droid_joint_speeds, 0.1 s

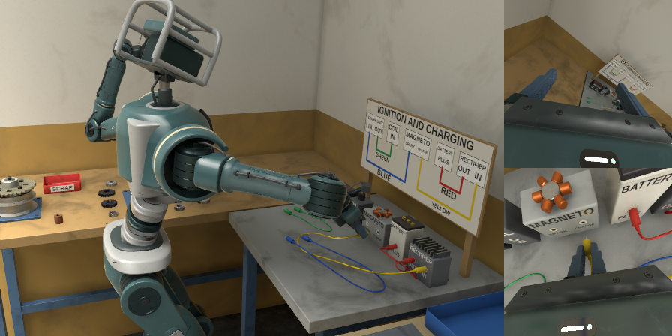R joints 84 40 -104 102 -137 61 79, 572 -168 54, 62 0 -79, -1 -100 0, 13. L joints 124 130 -38 132 123 -87 -143, 172 416 463, 96 -5 -29, 8 -91 41, 110. Torso joints 407. Base. Camera -214 -1315 732, 33 88 -34, 94 -34 3

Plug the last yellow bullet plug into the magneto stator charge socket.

[0.01, -0.08, 0.04, -0.25, 0.17, -0.11, -0.18, 1.00, 0.00, 0.00, -0.01, 0.00, 0.00, 0.00, 0.00, 0.00, 0.000, 0.000, 0.000, 0.00]
